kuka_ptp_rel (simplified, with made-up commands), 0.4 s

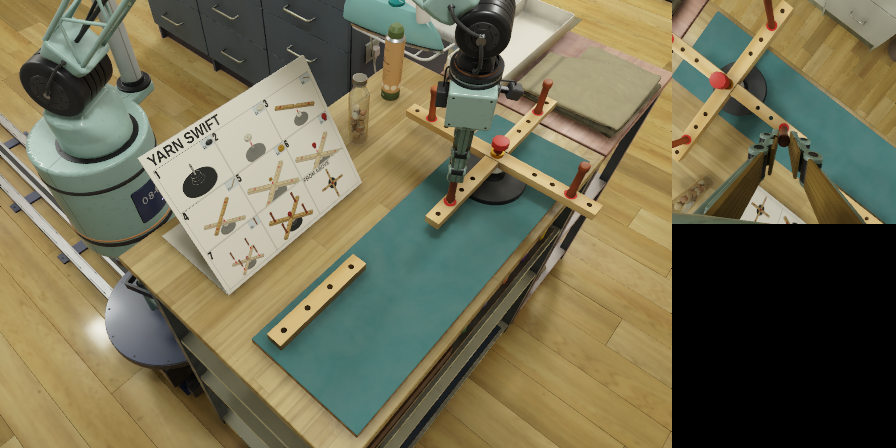R joints -9 38 88 3 52 -4, 875 149 205, 3 5 -100, 20 -98 -5, 20. Torso joints 254. Base. Camera 950 -652 995, -25 56 -79, 92 40 0

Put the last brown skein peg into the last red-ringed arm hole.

PTP_REL {A1 0.00, A2 0.47, A3 0.32, A4 0.04, A5 -0.78, A6 -0.06}
GRIP(10.4)
